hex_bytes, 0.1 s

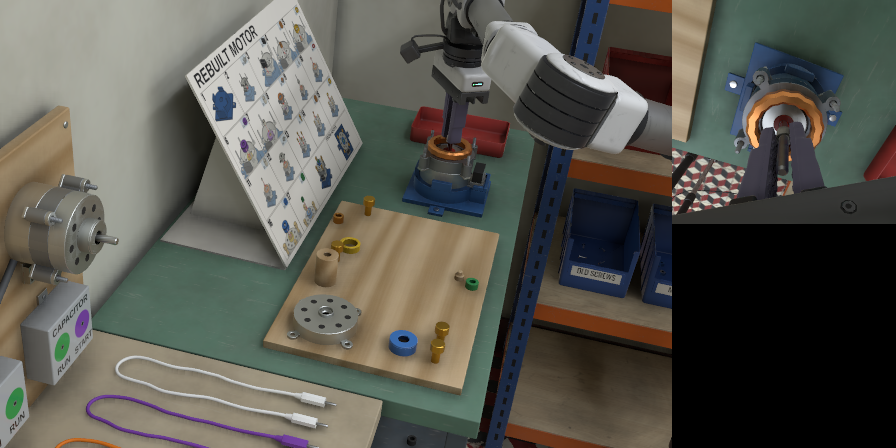R 234 627 1314, 0 100 0, -30 0 95, 12. Camera 737, 4 53 85, 100 -8 0

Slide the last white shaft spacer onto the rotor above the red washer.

8027FE827800800800EB6
